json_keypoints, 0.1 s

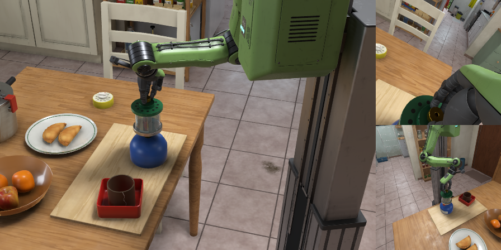R 308 -428 249, 10 -4 -99, -48 -88 -1, 18, tips 15 30 124, 24 63 125, 5 62 125, -10 43 56. Base. Camera 395 953 1086, -13 -82 -56, -99 15 1
{"arm": {"points": [296.2, -423.3, 367.9, 317.1, -411.2, 248.9, 299.1, -444.5, 248.3], "thumb": [14.9, 30.0, 124.0], "index": [24.1, 63.2, 125.4], "middle": [5.4, 62.5, 124.7], "ring": [-9.9, 43.0, 55.7]}, "base": [0.0, 0.0, 0.000]}

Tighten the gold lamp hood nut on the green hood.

{"arm": {"points": [297.1, -424.7, 367.8, 313.6, -418.3, 248.5, 302.5, -439.8, 248.3], "thumb": [15.4, 31.0, 123.5], "index": [23.6, 62.7, 124.9], "middle": [5.4, 62.0, 124.1], "ring": [-9.8, 42.6, 56.0]}}
